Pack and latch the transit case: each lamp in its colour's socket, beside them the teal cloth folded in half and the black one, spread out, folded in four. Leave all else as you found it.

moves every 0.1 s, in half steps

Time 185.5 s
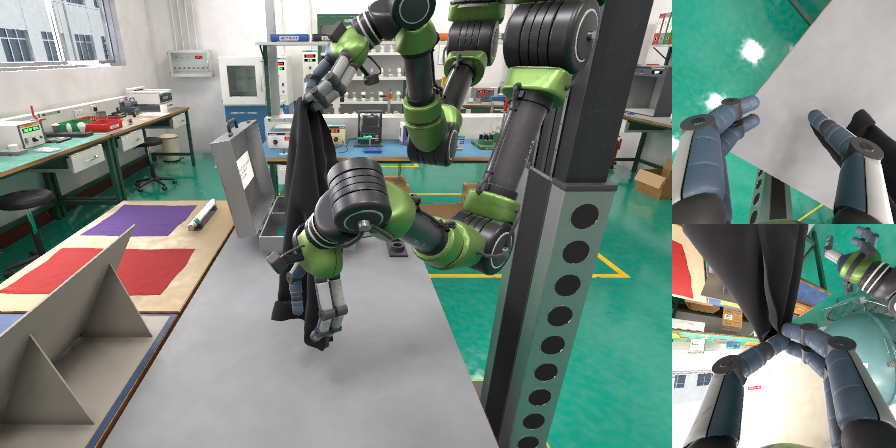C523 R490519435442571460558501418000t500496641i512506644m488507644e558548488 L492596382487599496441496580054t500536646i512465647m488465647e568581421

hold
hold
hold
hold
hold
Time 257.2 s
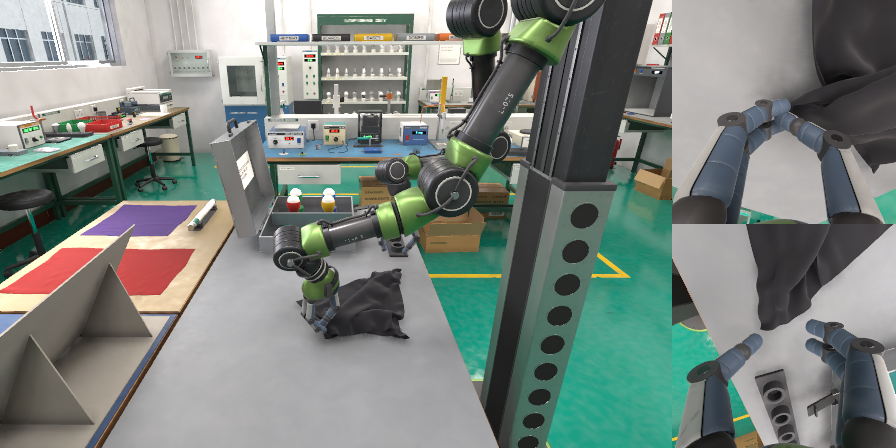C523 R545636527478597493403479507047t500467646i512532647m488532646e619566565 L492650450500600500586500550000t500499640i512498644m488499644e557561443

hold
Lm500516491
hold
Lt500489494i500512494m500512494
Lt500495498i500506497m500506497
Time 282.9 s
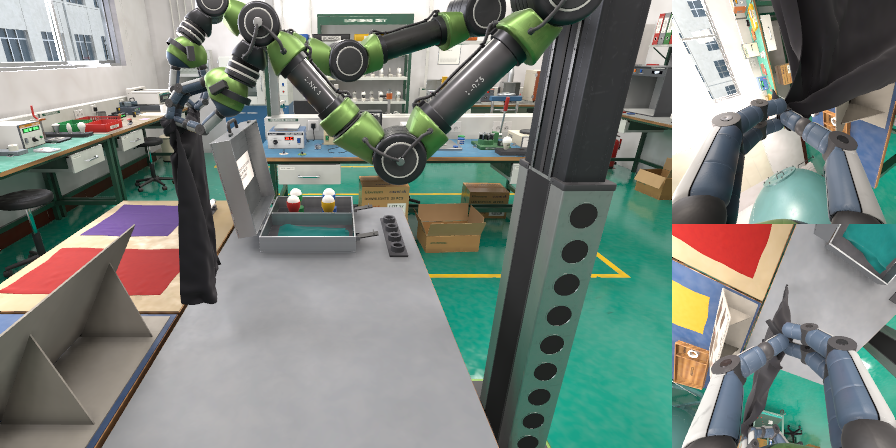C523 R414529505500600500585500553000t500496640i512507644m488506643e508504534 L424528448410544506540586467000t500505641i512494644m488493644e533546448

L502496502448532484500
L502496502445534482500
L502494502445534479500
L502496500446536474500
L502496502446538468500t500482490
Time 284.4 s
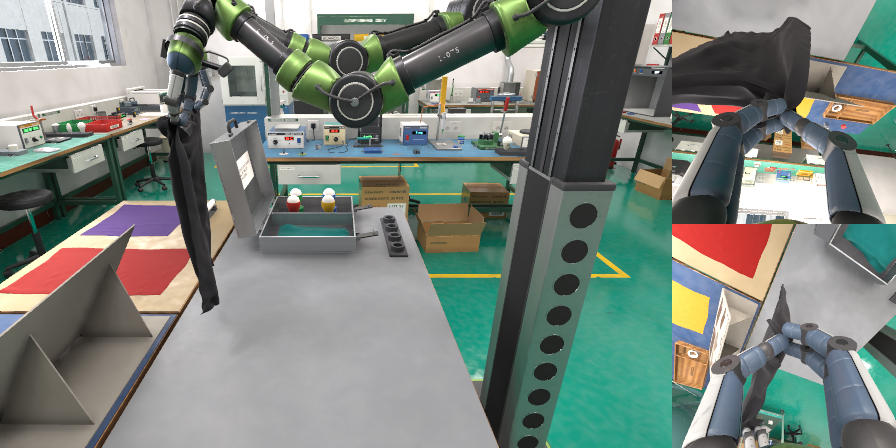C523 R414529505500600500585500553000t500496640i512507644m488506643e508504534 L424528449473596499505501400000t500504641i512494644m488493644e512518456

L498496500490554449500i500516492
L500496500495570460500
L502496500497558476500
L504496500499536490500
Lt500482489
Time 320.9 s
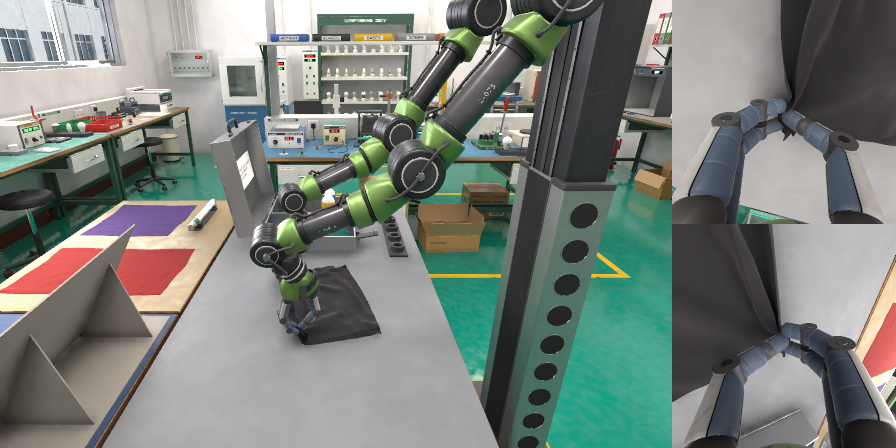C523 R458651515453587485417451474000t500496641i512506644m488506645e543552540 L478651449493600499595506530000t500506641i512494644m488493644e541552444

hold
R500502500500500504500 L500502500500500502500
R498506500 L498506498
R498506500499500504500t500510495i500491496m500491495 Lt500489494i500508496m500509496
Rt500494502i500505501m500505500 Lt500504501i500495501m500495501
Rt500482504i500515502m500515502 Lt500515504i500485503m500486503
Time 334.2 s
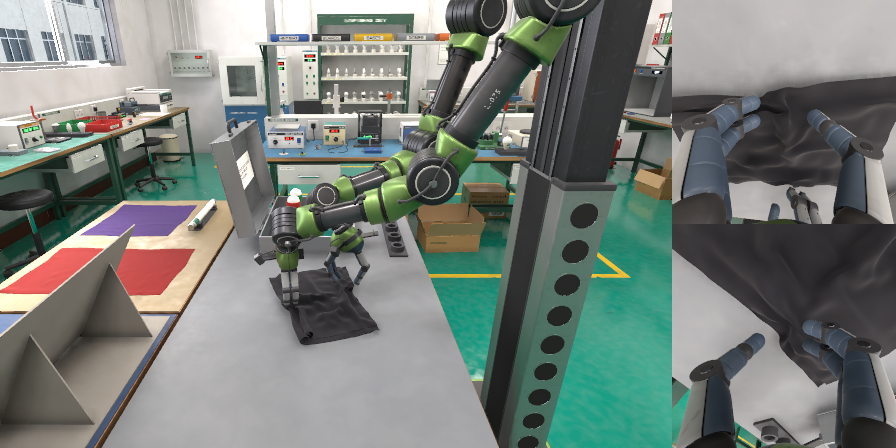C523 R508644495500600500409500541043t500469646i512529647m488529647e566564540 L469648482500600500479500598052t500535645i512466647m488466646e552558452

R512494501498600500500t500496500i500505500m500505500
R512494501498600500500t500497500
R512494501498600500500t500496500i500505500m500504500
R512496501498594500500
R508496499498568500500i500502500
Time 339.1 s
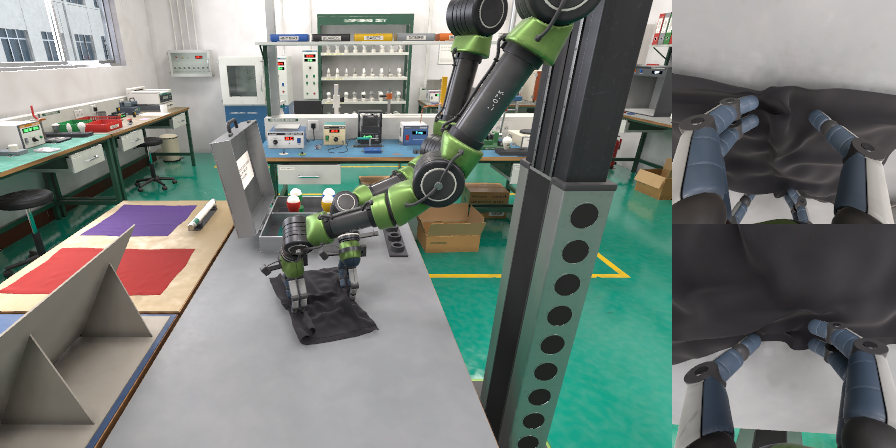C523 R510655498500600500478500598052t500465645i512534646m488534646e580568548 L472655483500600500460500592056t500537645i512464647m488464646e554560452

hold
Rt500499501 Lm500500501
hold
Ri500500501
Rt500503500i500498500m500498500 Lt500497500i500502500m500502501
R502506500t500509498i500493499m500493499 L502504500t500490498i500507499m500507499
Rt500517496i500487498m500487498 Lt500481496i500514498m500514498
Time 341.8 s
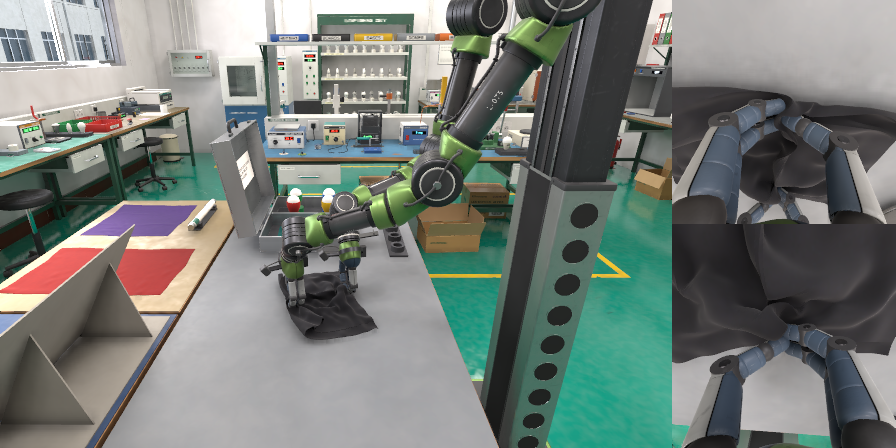C523 R510655498500600500475500597000t500497639i512503642m488507643e579568548 L472655483500600500463500593000t500505640i512493643m488491644e554559453

Rt500514493i500489495m500484493 Li500515494
hold
Rt500515492i500488495 Li500515493m500517493
Rm500483492 Lt500483490
hold
Rt500516491i500488494
hold
Ri500487494m500482492
hold
Rm500482491
R502492502i500487493m500482491 L502488502
R502474502t500517490 L502468502
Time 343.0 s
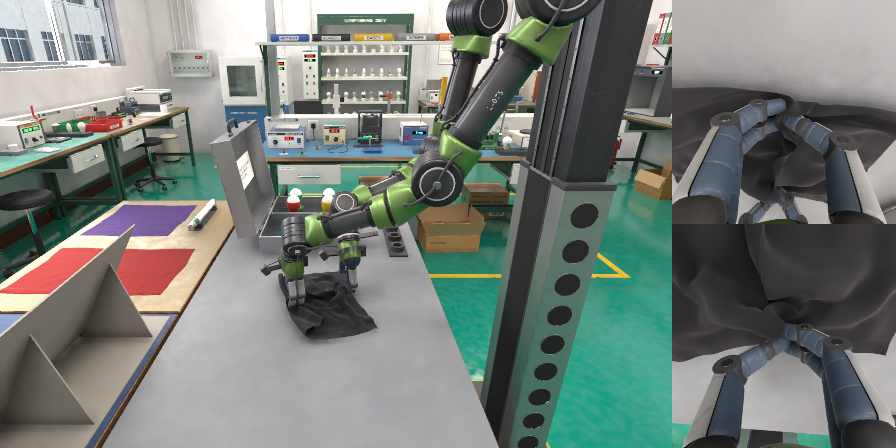C523 R510654498500600500475500597000t500498640i512502643m488506645e579568548 L472654483501600500463500593000t500505641i512493644m488492644e554559452

R502456500 L504452501i500515493
R500442500 L504440501
R500450500 L506450499t500482490m500517492
R502468500
L502486500
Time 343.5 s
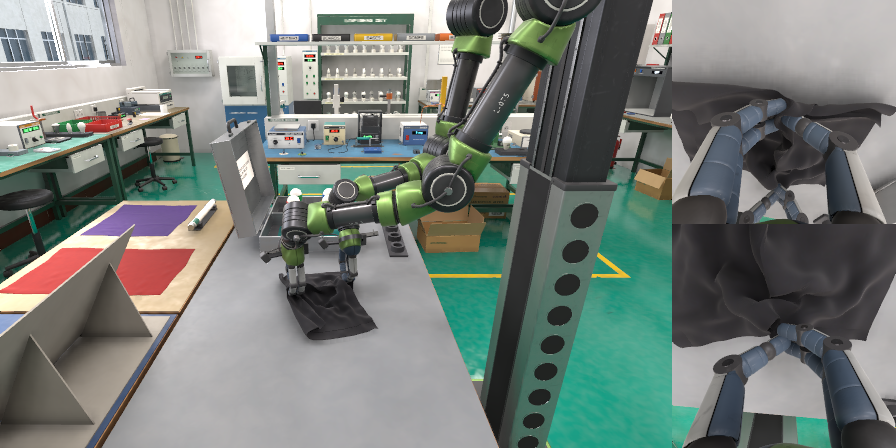C523 R510646498500600499475501597000t500498640i512502643m488506645e582568549 L472646483500600500464500593000t500505641i512494644m488492644e559562452

Rm500482490
hold
hold
hold
hold
R506508501
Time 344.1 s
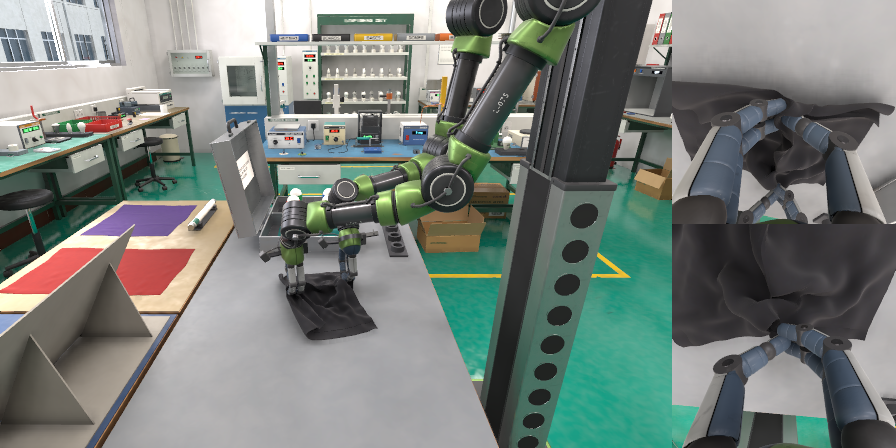C523 R509646498500600500475500597000t500498640i512502643m488506645e582568549 L472645483500600500464500593000t500505641i512494644m488492644e559562452

R508518503
R511526505
R513528504t500515491m500482491
R511520505t500505497i500498498m500493496
Rt500483504i500518503m500513501
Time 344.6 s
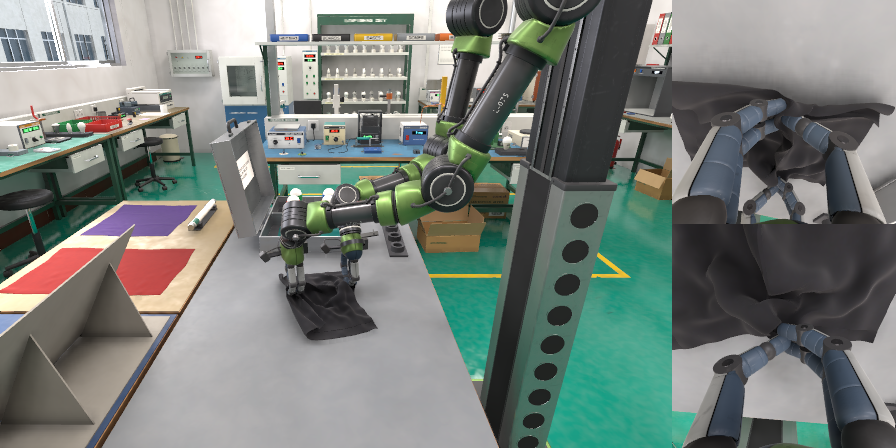C523 R511650498500600500475500597000t500498640i512502643m488506645e582568549 L472645483501600500464500593000t500505641i512494644m488492644e559562452

Rt500472506i500527504m500526502
Rt500471506m500528502
Rt500477502i500521501m500521501
Rt500488500i500512500m500510500
hold
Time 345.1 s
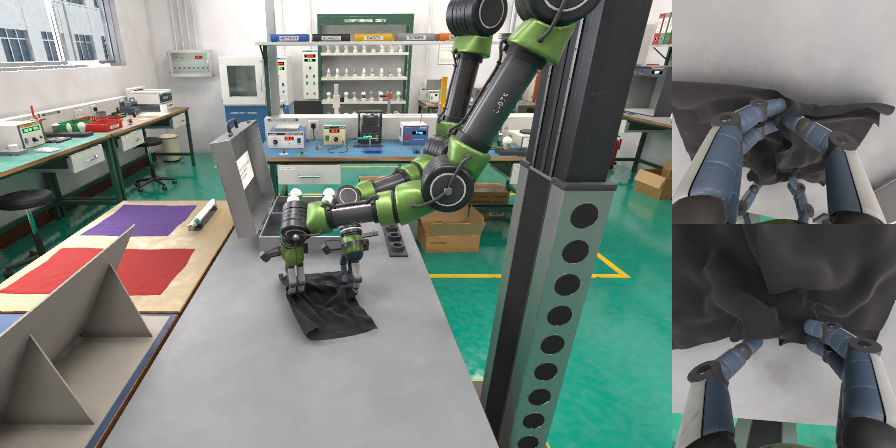C523 R511651499500600500475500597050t500466645i512532647m488534647e582568550 L472645483500600500464500593000t500505641i512494644m488492644e559562452

hold
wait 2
R500496500
R500494498
R498492498
hold
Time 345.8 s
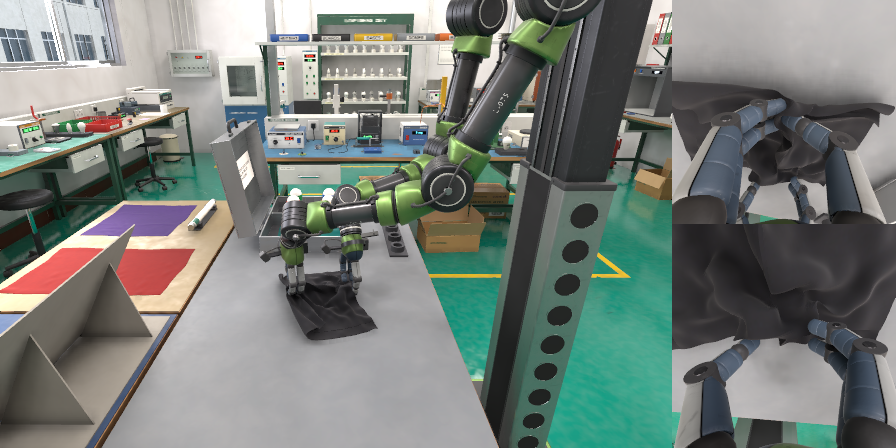C523 R511650498500600499475500597053t500464645i512534647m488535647e582568549 L472645483500600500464500593000t500505641i512494644m488492644e559562452

R498492500
R498492500
R498492498
R500492498
R500492498
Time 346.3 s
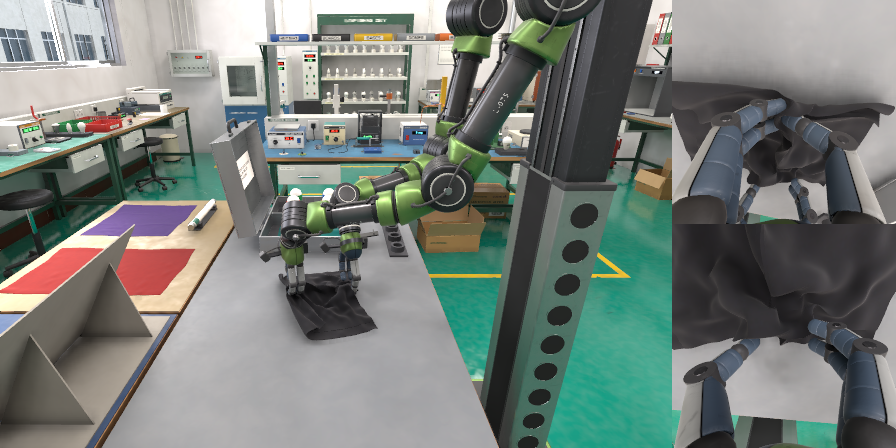C523 R510649498500600499475501597053t500464645i512534647m488535647e582568549 L472645483500600500464500593000t500505641i512494644m488492644e559562452

R500492500
R498492500
R498492500
R498492498
hold
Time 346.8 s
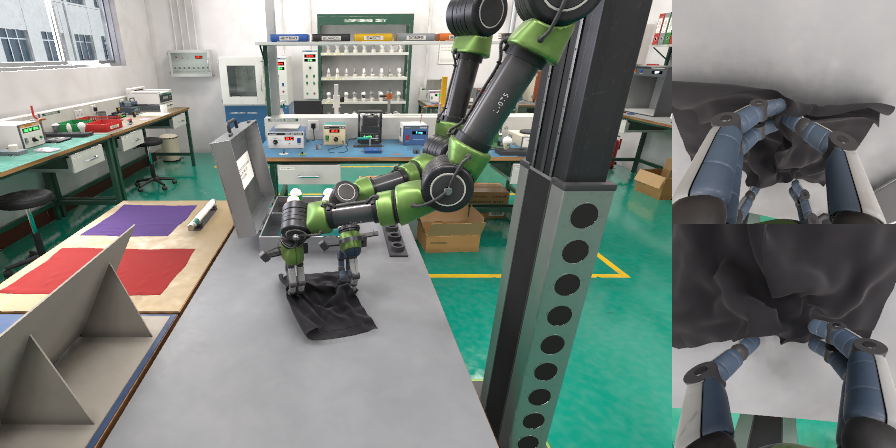C523 R510647498500600499475501597053t500464645i512534647m488535647e582568549 L472645483500600500464500593000t500505641i512494644m488492644e559562452

R500494500
hold
hold
hold
R500524486500502500500t500501500i500499500m500499500
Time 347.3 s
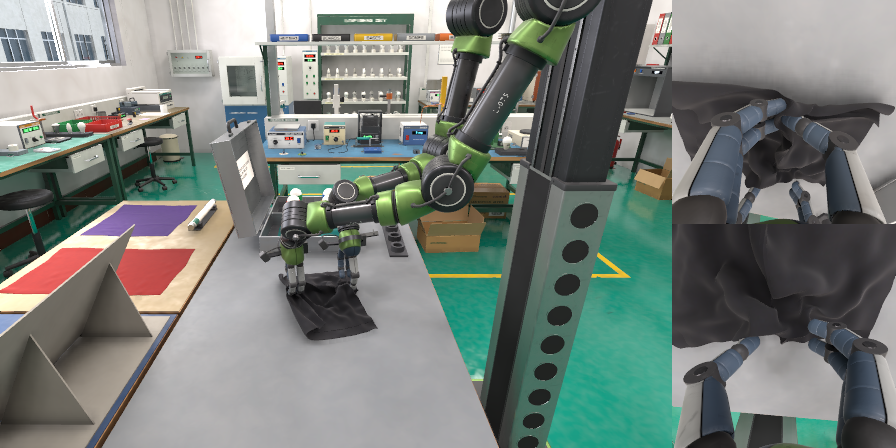C523 R510647498500600500475500597053t500464645i512534647m488535647e582568549 L472645483500600500464500593000t500505641i512494644m488492644e559562452

R497544474500504500500
R497544474
R498528484
R501520494
R502520500
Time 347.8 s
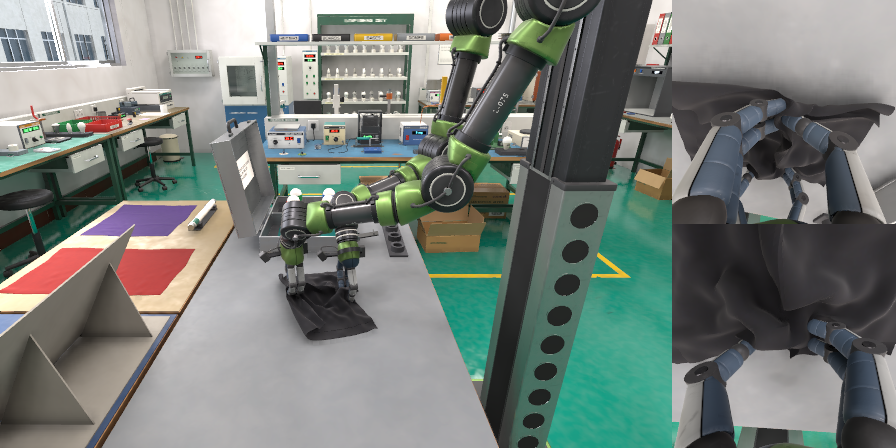C523 R509654494500600500477500597052t500465645i512534647m488534647e578567547 L472645483500600500464500593000t500505641i512494644m488492644e559562452

R502516500
R502510502
hold
Ri500500501
hold
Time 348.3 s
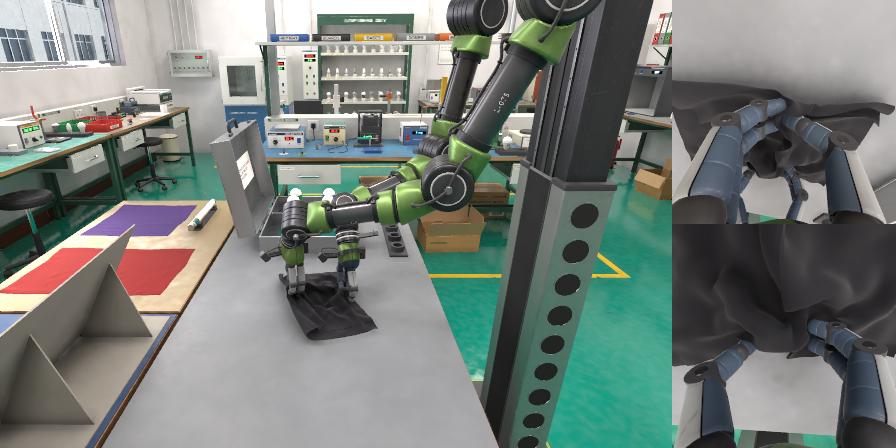C523 R509654494500600500477500597052t500465645i512534646m488534646e577567547 L472645483500600500464500593000t500505641i512494644m488492644e559562452

hold
R502506502t500503500i500498500m500498500
Rt500512498i500491499m500491499
R502504500t500522494i500483497m500483497
Rt500530489i500476494m500476494
R502504500500498500500t500526490i500477494m500478494
Rt500515495m500485496
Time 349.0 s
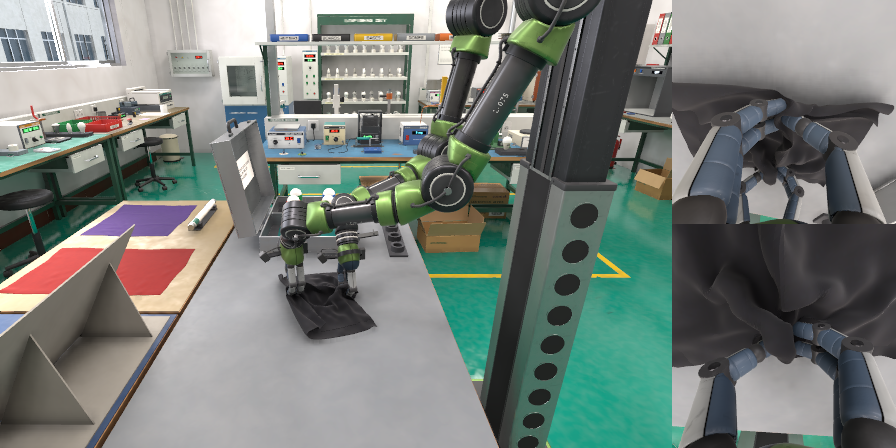C523 R509655494500600500477500597005t500492637i512514642m488514642e577567547 L472645483501600500464500593000t500505641i512494644m488492644e559562452

R502498500500498500500t500503502i500493500m500493500
Rt500498504i500498502m500498502
Rt500495504i500502502m500501502
Rt500491505i500506503m500505503
R502500500500498500500t500488505i500509503m500508503
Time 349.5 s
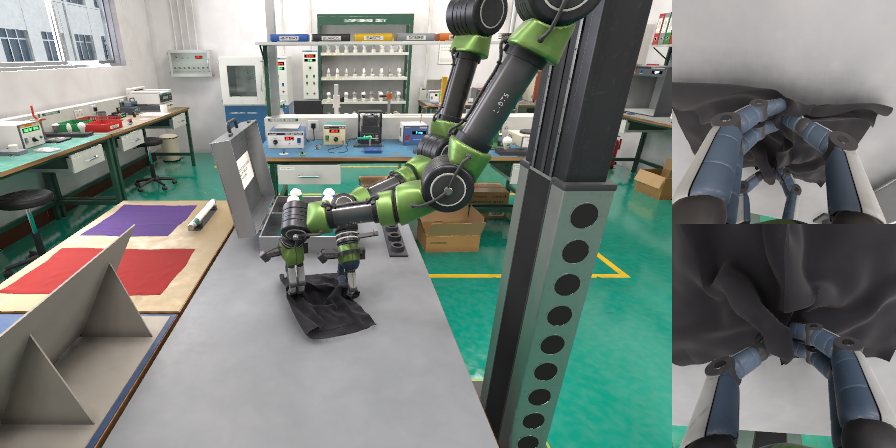C523 R509655494500600500476500597005t500490641i512512644m488512644e577567546 L472645483500600500464500593000t500505641i512494644m488492644e559562452

Rt500491504i500506503m500505503
Rt500494503m500505502
R502502502t500500501i500500501m500501501
Rt500509497i500493498m500494498
Rt500518492i500487495m500487495
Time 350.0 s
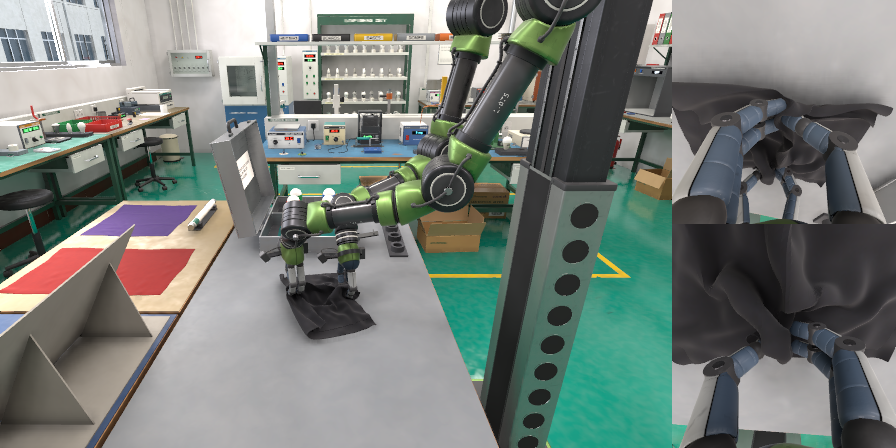C523 R509655494500600500475500597009t500487643i512513645m488513645e577567546 L472645483500600500464500593000t500505641i512494644m488492644e559562452

R502502502500498500500t500525487i500480492m500480492
Rt500520489i500483493m500483493
Rm500484493
Rt500518490
Ri500485493
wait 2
R502480500 L502490500
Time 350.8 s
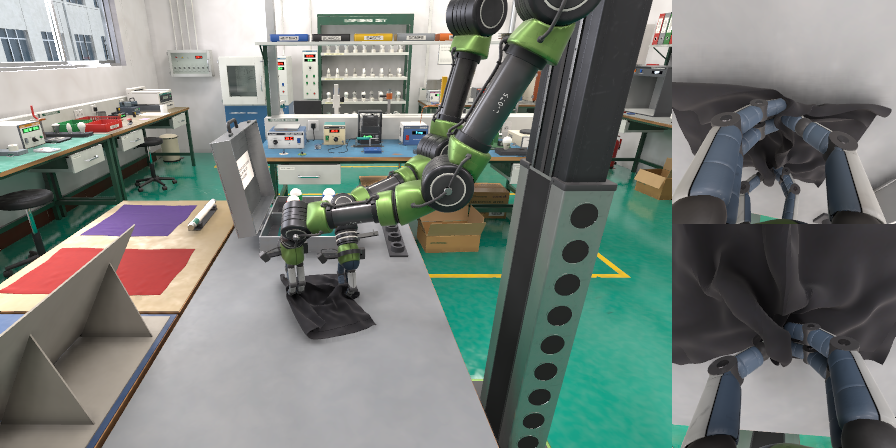C523 R509655494500600500474500597000t500493641i512508644m488508644e577567546 L472645483500600500464500593000t500505641i512494644m488492644e559562452

R502458500500502502500 L502480500500502500500
R502440500500504502500 L502474500
R502432500498506502500t500518490i500485493 L502470500
R502432500498506502500m500484493 L502470500500502500500
R500430500 L502466500
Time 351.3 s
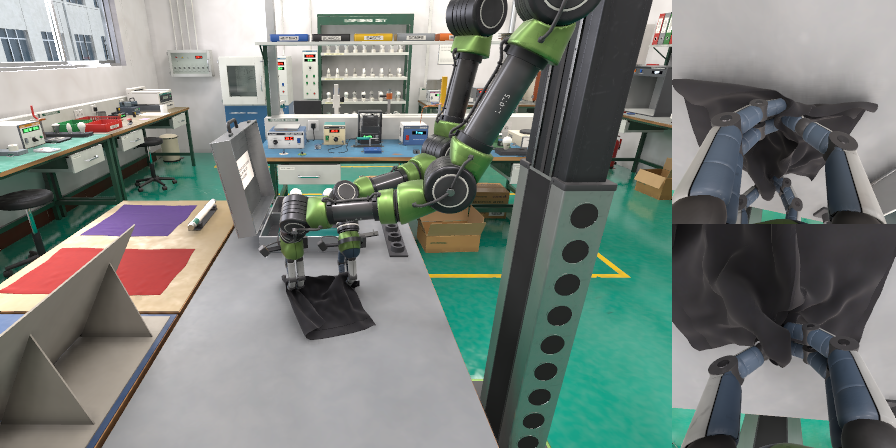C523 R509645494499600499477501597000t500493641i512508644m488508644e581568548 L472641483500600500464500593000t500505641i512494644m488492644e560562451

R498422498500506504500 L502448500500504500500
R498410496500506504500 L500426498
R497400494500508504500i500484493 L497408494500504500500
R497396494498508502500 L497400492500504500500
R495398491498508502500 L493396489500504500500
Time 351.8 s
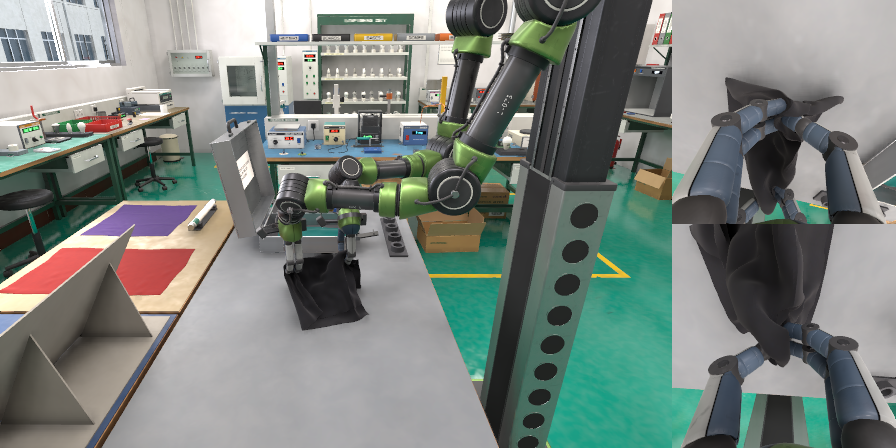C523 R508627494496600499481500598000t500493641i512507644m488508644e584569550 L472627482500600500467500594000t500505641i512494644m488492644e562563451

R490398485499508504500 L488398485500504500500
R480402470498508504500t500519490 L479400476500504500500
R471406457500508504500 L468406466500506500500
R461414442500508504500 L456414455
R454420433499508504500i500484492m500483492 L449422448500506498500
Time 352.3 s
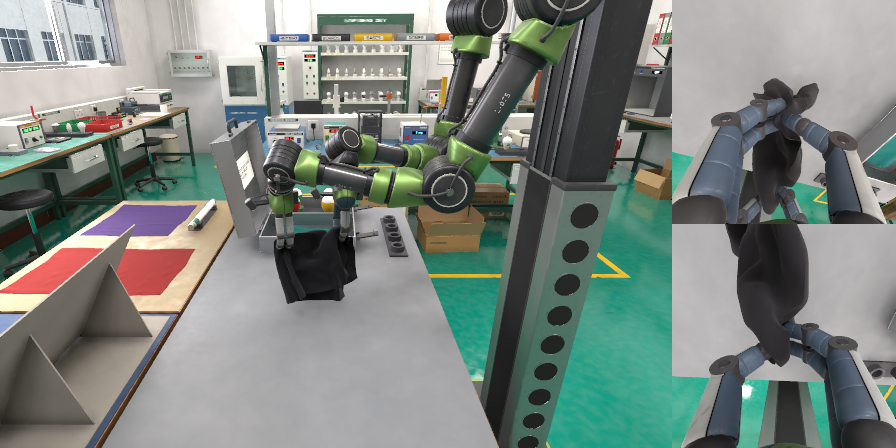C523 R503608487494600499487500599000t500494641i512507644m488508644e579568546 L467607477500600500470500595000t500505641i512494644m488492644e557561449

R451426425499508504500 L445426442
R448430424499508504500 L445428442498504500500
R448430424499510504500 L444430440498504500500
R451434427499508504500 L447434444498504500500
R465450448498506504500 L461452460500504500500
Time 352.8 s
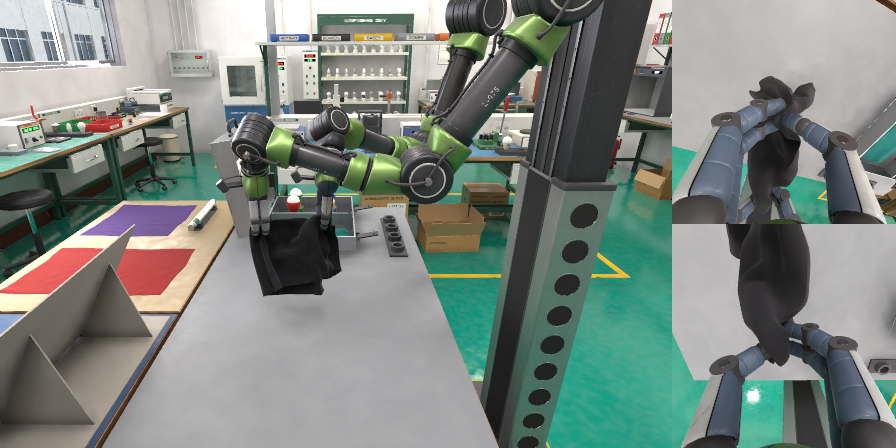C523 R493594472491600499493501600000t500494641i512507644m488508644e566563536 L455593465500600500473500596000t500505641i512494644m488492644e545555446

R480472470 L479472478
hold
hold
hold
hold
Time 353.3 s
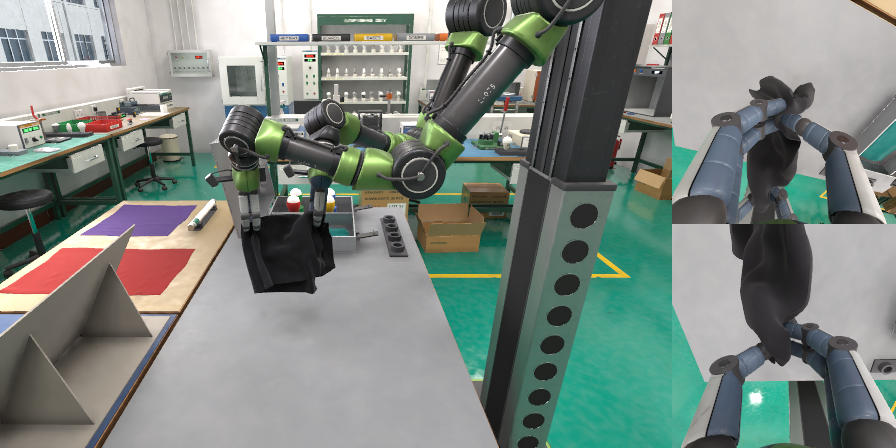C523 R490590468490599498494501600000t500494641i512507644m488508644e563561533 L452590463500600500474500596000t500505641i512494644m488492644e542552445

R502498502
hold
hold
L502500502
hold
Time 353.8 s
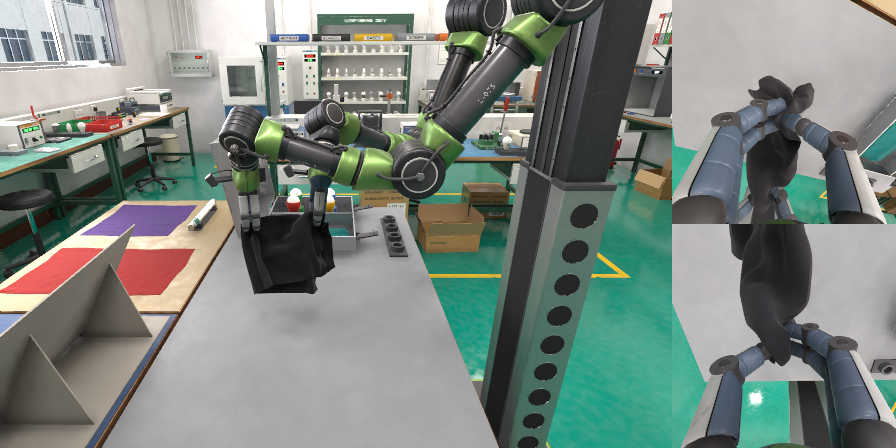C523 R490590468490599498494501600000t500494641i512507644m488508644e563561533 L452590462500600500474500596000t500505641i512494644m488492644e541552445

hold
hold
hold
hold
hold
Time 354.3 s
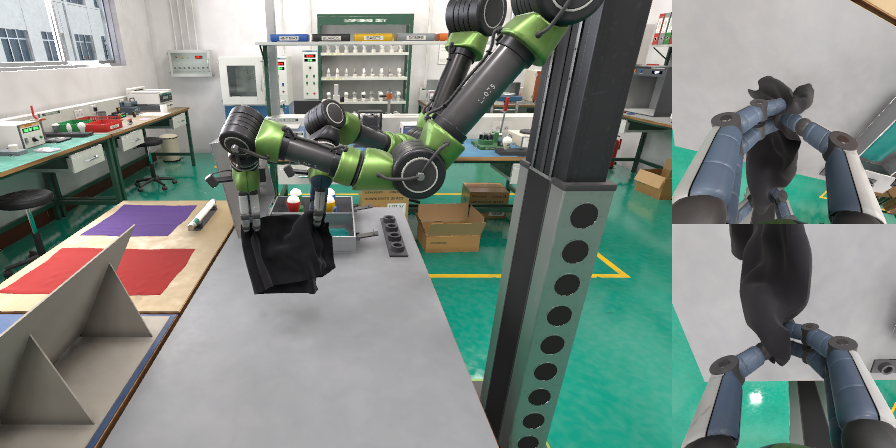C523 R490590468490599498494501600000t500494641i512507644m488508644e563561533 L452590463500600500474500596000t500505641i512494644m488492644e541552445

hold
hold
hold
hold
hold
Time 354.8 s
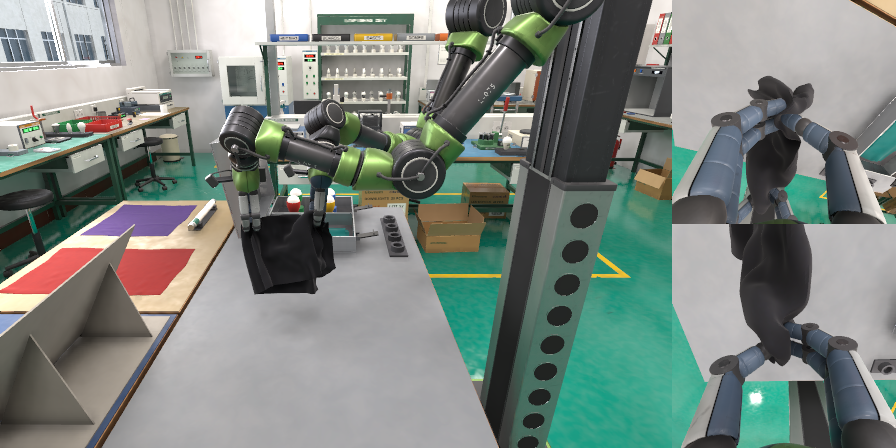C523 R490590468490599498494501600000t500494641i512507644m488508644e563561533 L452590463500600500474500596000t500505641i512494644m488492644e542552445

hold
hold
hold
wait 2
B500494498
B500483495
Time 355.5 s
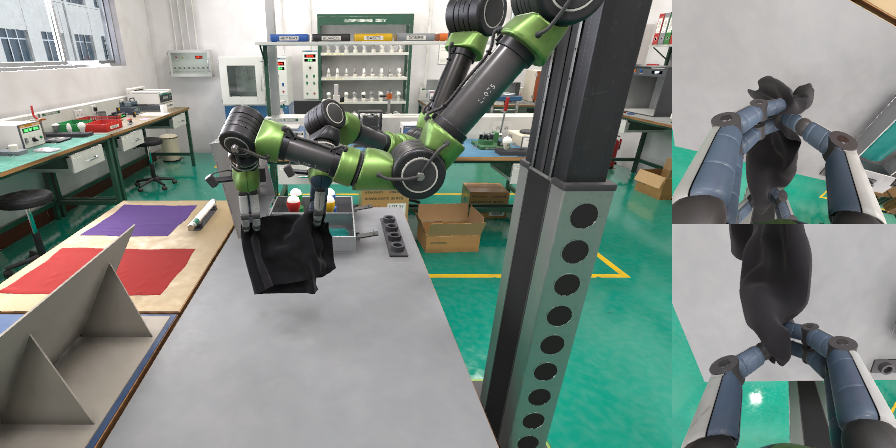C523 R490590469490599498494501600000t500494641i512507644m488508644e563561534 L452590463500600500474500597000t500505641i512494644m488492644e541552446

B499470491
B498459487
B497448484
B497440482
B497436480
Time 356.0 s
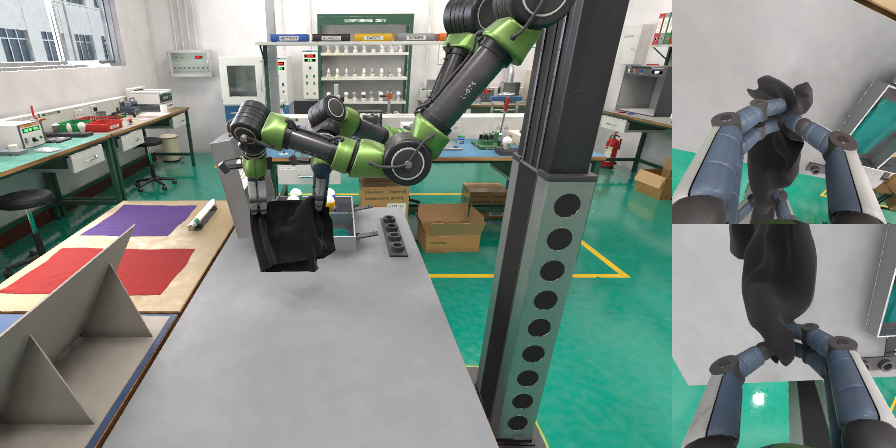C523 R490590498490599499499501600000t500494641i512507644m488508644e566561560 L452590494500600500479500598000t500505641i512494644m488492644e540552472

B497435479
B497436480
B498439481
B498445483
B498454485
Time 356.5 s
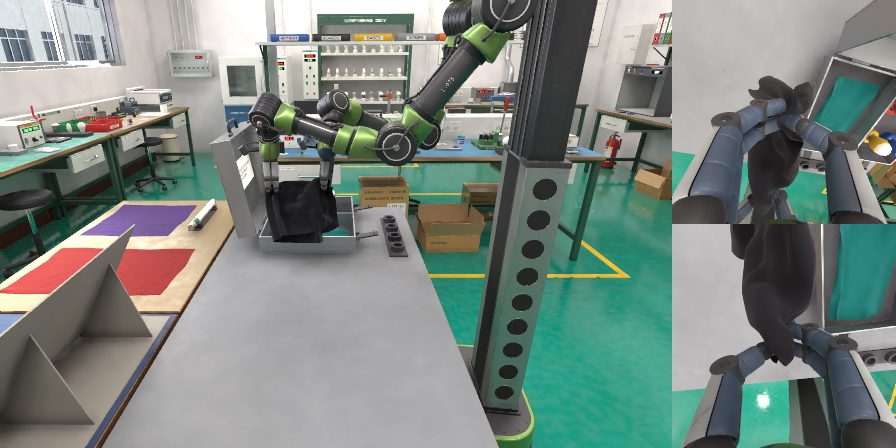C523 R492590540490599499506501600000t500494641i512507644m488508644e572561595 L453590539500600500486500599000t500505641i512494644m488492644e540552510

B498465489
B499478493
B500491497
hold
hold
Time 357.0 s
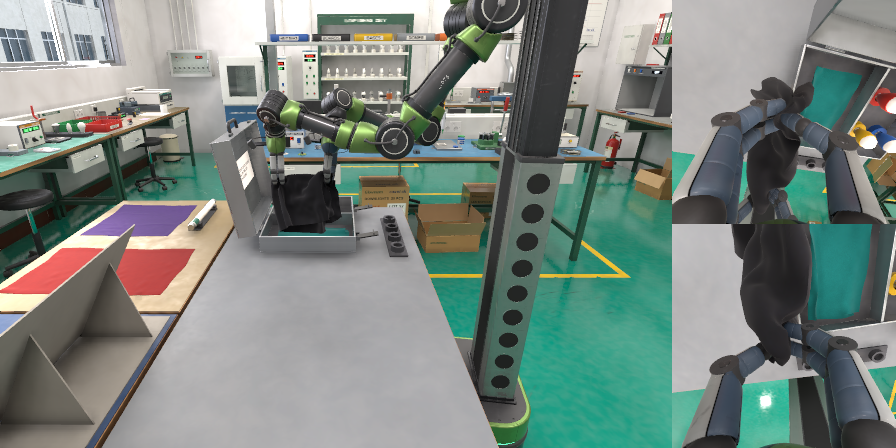C523 R493590553490599499508502600000t500494641i512507644m488508644e574561606 L455590553500600500488500599000t500505641i512494644m488492644e541552522

hold
hold
hold
hold
hold
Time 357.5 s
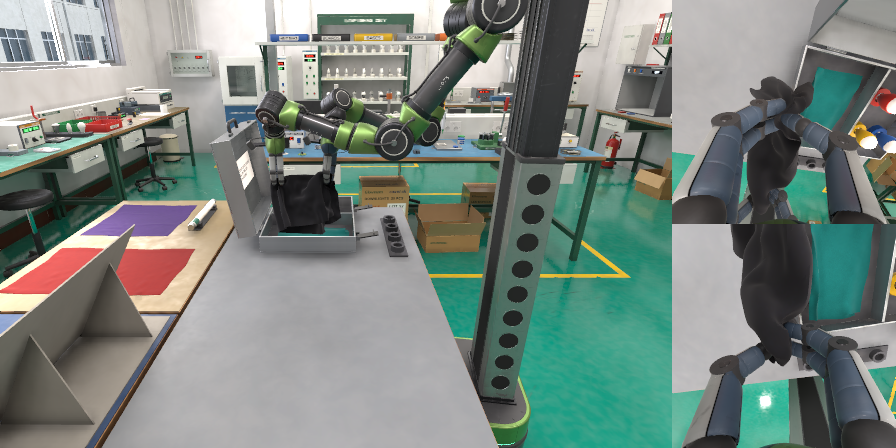C523 R493590553490599499508501600000t500494641i512507644m488508644e575561606 L455590552500600500488500599000t500505641i512494644m488492644e541552522

hold
hold
hold
hold
R503502503 L503500503
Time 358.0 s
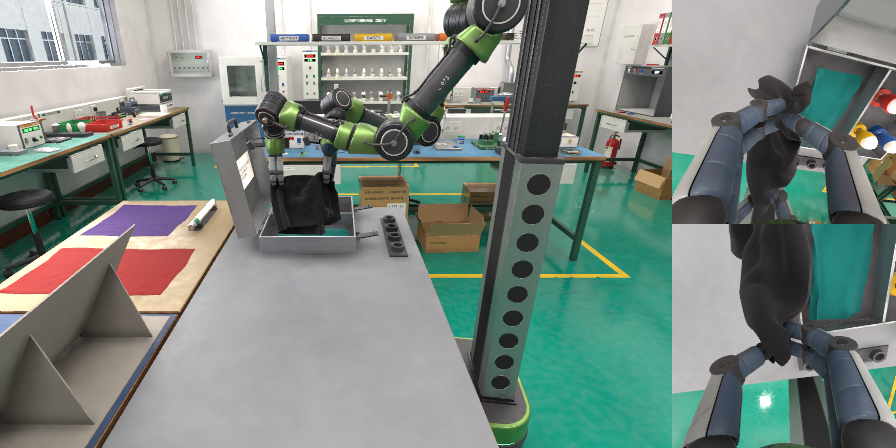C523 R493590552490599500508501600000t500494641i512507644m488508644e575561606 L455590552500600500488500599000t500505641i512494644m488492644e541552522

R503514503e498514501 L503512503e496512501
R503532503e498532501 L502532501e496530501
R502552501e498548501 L502552501e498548501
R502564499e500556500 L502564499e498554501
R502564499e500556500 L502564501e498556501
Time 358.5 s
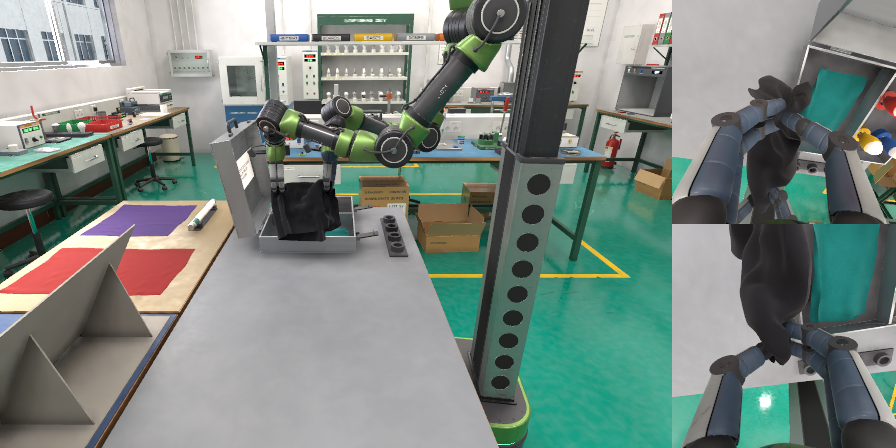C523 R493597552490599500508501600000t500494641i512507644m488508644e575567606 L455597552500600500488500599000t500505641i512494644m488492644e541559522

R502558501e498556501 L502560501e498554501
R504554501e498554501 L504554501e498554501
R504546501e496554499 L504546501e496552501
R502532501e493544498 L502530501e494542502
hold
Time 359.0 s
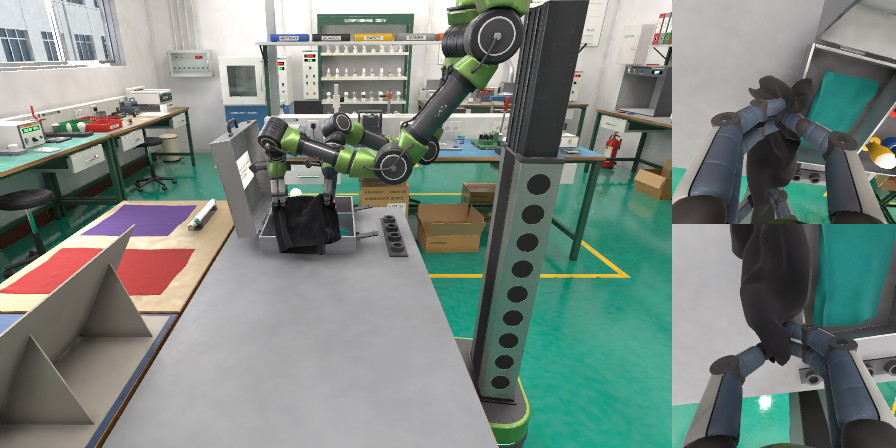C523 R493608552490599500508501600000t500494641i512507644m488508644e575578606 L455609552500600500488500599000t500505641i512494644m488492644e541570522

hold
hold
hold
hold
hold
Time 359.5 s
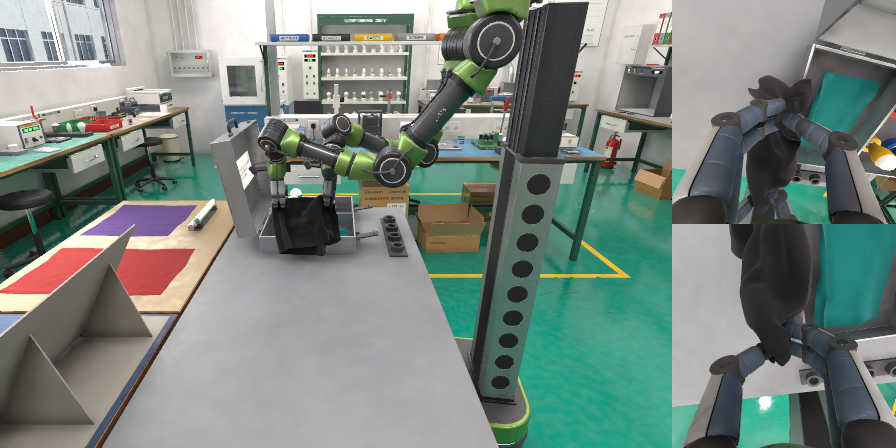C523 R493609552490599500508501600000t500494641i512507644m488508644e574580606 L455609552500600500488500599000t500505641i512494644m488492644e541571522

hold
hold
hold
hold
hold
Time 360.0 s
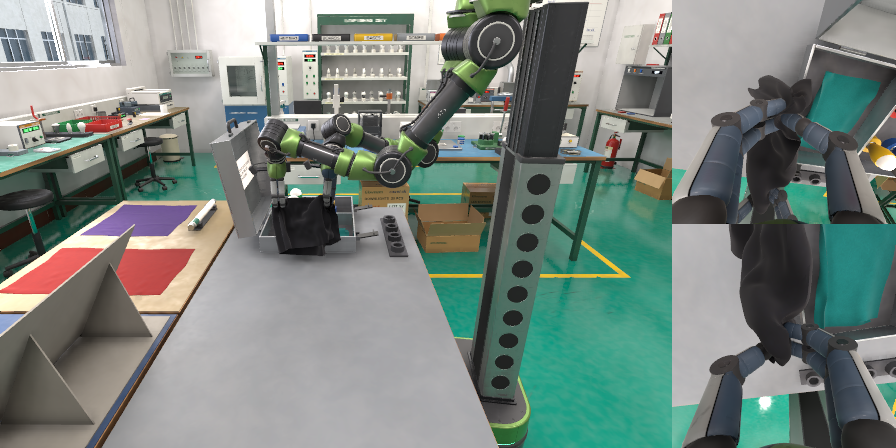C523 R493609552490599500508501600000t500494641i512507644m488508644e574580606 L455609552500600500488500599000t500505641i512494644m488492644e541571522

hold
hold
R505516532504502501500 L505516532506500500500
R505534563511502503500 L505532565511500501500
R506548590516504504500 L506548592515500500500
R506552600516504504500 L507552602516500500500
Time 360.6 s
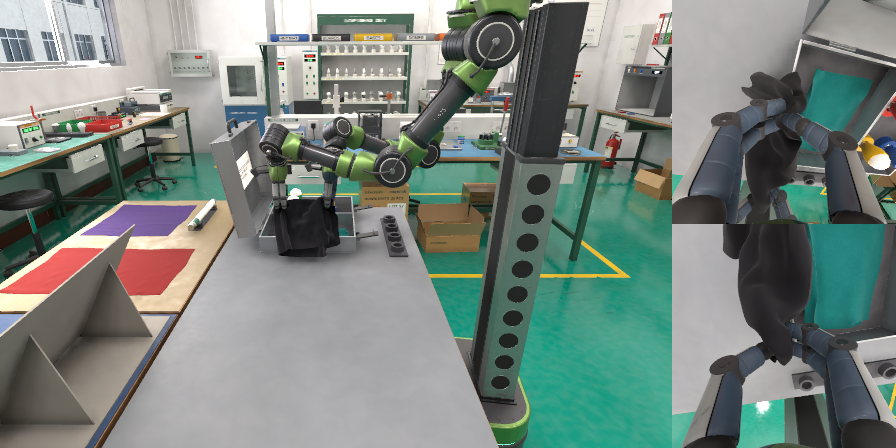C523 R493613560489599504509497600000t500494641i512507644m488508644e577581609 L455613560500600504488496599000t500505641i512494644m488492644e541571524

R507554602516504504500 L505554602519500501500
R507556602516504504500 L505554602519500501500
R506558598518504504500 L504556600519500501500
R505558594518504504500 L505556596517500502500
R503556586518504504500 L505556588517500502500
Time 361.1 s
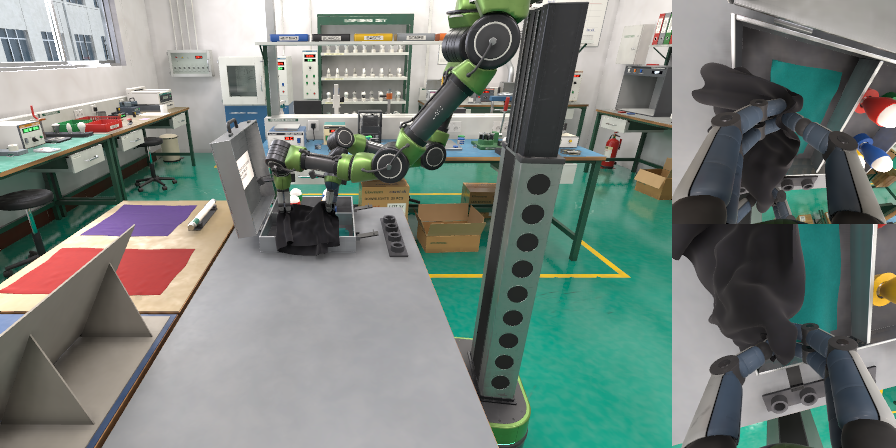C523 R494625580486598515512486598000t500494641i512507644m488508644e584584615 L455625580501599517488484598000t500505641i512494644m488492644e540570530

R503554580516504504500 L504554578515500502500
R503554572514504505500 L503552572515498502500
R504556569513504503500 L502552568515498502500
R503556565513502503500 L503554565515498500500
R503554565513502503500 L503554564515498502500
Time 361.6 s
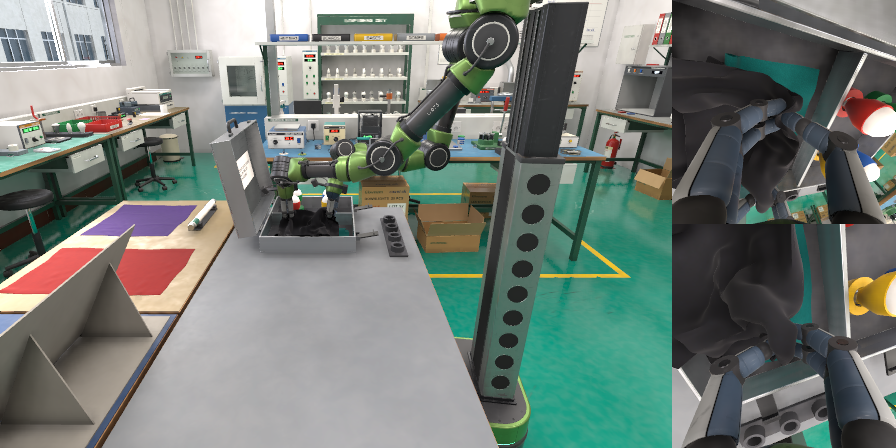C523 R494636595485596525515477596000t500494641i512507644m488508644e589586618 L455636596500596526487474596000t500505641i512494644m488492644e537566535

R503556565513502503500 L503554565513494509500
R503552564514504505500 L504552561511488518500
R502538545 L506538544507488517500
R502520524
hold
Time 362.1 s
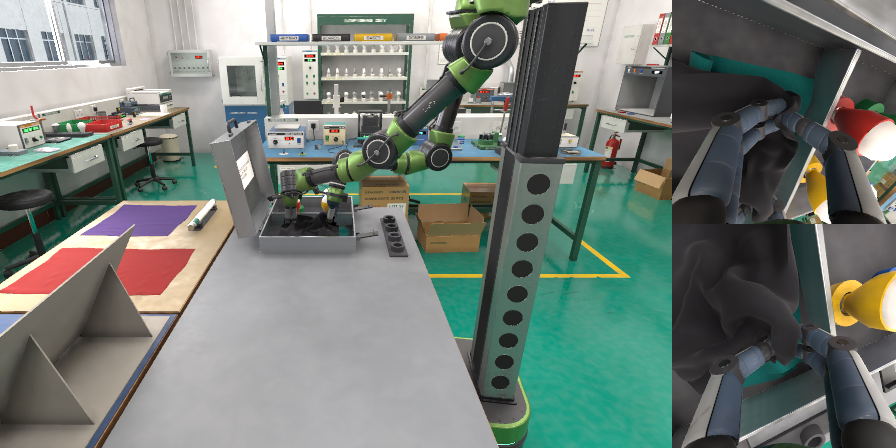C523 R494645606484593532518471594000t500494641i512507644m488508644e591586620 L455645607491594532485467593000t500505641i512494644m488492644e535563540

hold
L502498499501500502500
hold
hold
R501504498t500515491i500486493m500486493 L504502499501498502500t500485492i500512494m500515493
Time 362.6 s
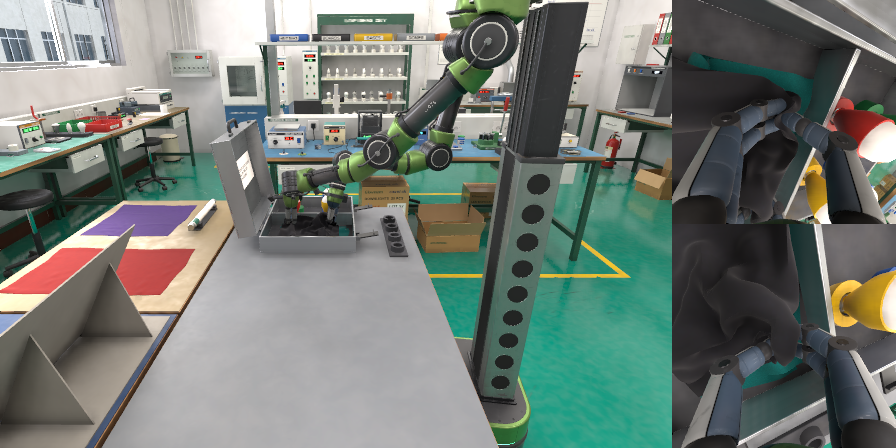C523 R494646607483593533518470594000t500494641i512507644m488508644e592586620 L455646607490594533485466593000t500505641i512494644m488492644e536563540

R503508495t500502498i500499498m500498498 L503506497499496504500t500497498i500501498m500504498
R502510493t500486504i500512502m500512502 L503508495t500512503i500489502m500491501
R502508493t500480504i500517502m500517502 L503508495499498504500t500518504i500485502m500487502
R502506491t500479505i500519503m500518503 Lt500520504i500483503m500485502
R502502491t500488502i500511501m500510501 L503502495t500511503i500491502m500491502
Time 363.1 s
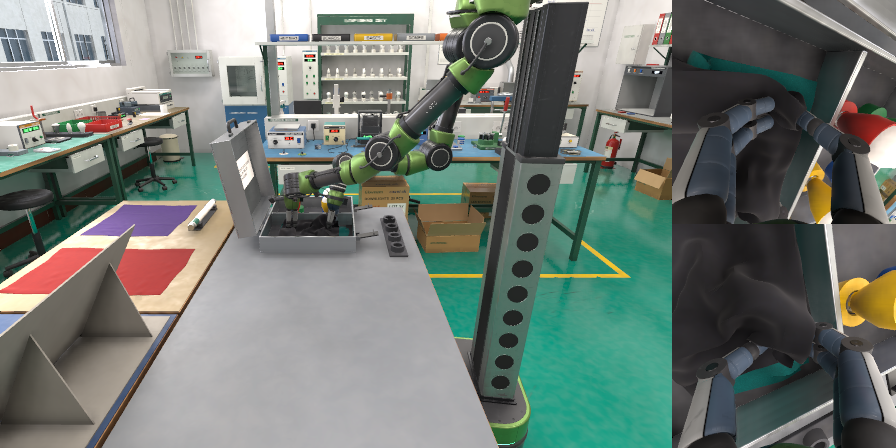C523 R494647605483593533518470594031t500475645i512523646m488523647e591586620 L455647606487594532484466593026t500522645i512479646m488480646e537564540

R502500491t500496501i500504501 L503500495500500500500t500503501m500496501
R504498493 L501496496
R515494494 L495488495
R528490495 L488476493
R538488494 L485462490499502498500
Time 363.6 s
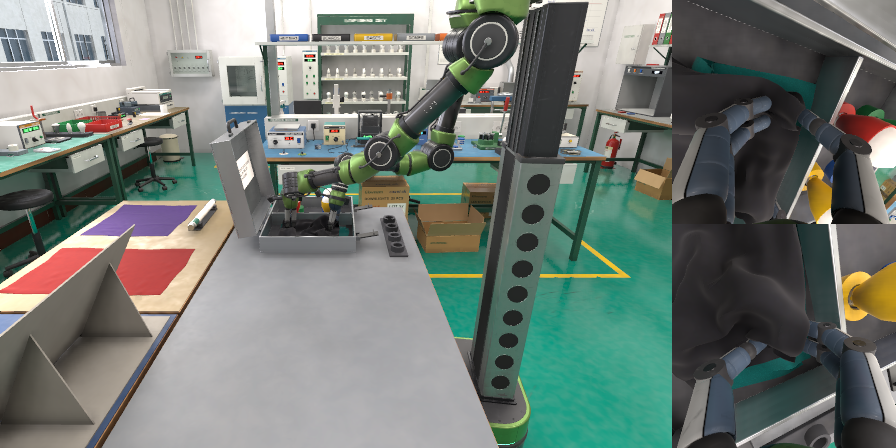C523 R496647604483593533518470594035t500474646i512525647m488525646e593587620 L454646605487594532484466593029t500523646i512478647m488477647e537564539

R540482493 L488448485501504496500
R538466486 L496432478
R532446479 L504420470
R525430470 L511412464
R522420467 L513412463
